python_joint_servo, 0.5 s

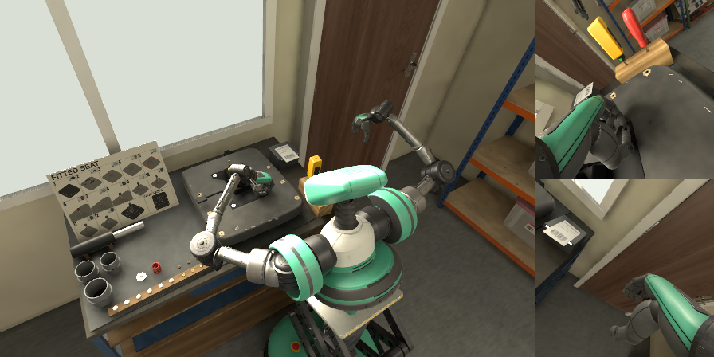R joints 106 87 -52 112 -102 96 -155, 490 -430 1015, -2 -14 -99, 99 -14 0, 62, tips 15 9 124, 21 85 126, 4 86 125, -12 86 122, -28 87 110. L joints 93 41 -67 99 100 -70 -32, 543 40 838, 1 -4 -100, -11 99 -4, 5, tips 18 -32 107, 18 -59 108, 6 -45 64, -10 -42 58, -21 -41 52. Torso joints 110. Base. Camera -296 559 1914, 60 -38 -71, -52 -85 2
right.servo_j([1.855, 1.513, -0.904, 1.951, -1.786, 1.668, -2.698])
right.gripper.move(0.062)
right.move_thumb(0.015, 0.009, 0.124)
right.move_index(0.021, 0.085, 0.126)
right.move_middle(0.004, 0.086, 0.125)
right.move_ring(-0.012, 0.086, 0.122)
right.move_little(-0.028, 0.087, 0.110)
left.servo_j([1.620, 0.722, -1.169, 1.721, 1.737, -1.216, -0.550])
left.gripper.move(0.005)
left.move_thumb(0.018, -0.032, 0.107)
left.move_index(0.018, -0.059, 0.108)
left.move_middle(0.006, -0.045, 0.064)
left.move_ring(-0.010, -0.042, 0.058)
left.move_little(-0.021, -0.041, 0.052)
torso.move(0.110)
base.move(0.000, 0.000, 0.000)

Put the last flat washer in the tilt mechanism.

right.move_thumb(0.015, 0.008, 0.124)
right.move_little(-0.028, 0.090, 0.109)
left.servo_j([1.621, 0.721, -1.169, 1.721, 1.738, -1.218, -0.549])
left.gripper.move(0.008)
left.move_thumb(0.018, -0.029, 0.107)
left.move_index(0.018, -0.061, 0.108)
left.move_middle(0.006, -0.045, 0.065)
left.move_ring(-0.010, -0.042, 0.057)
left.move_little(-0.020, -0.040, 0.053)
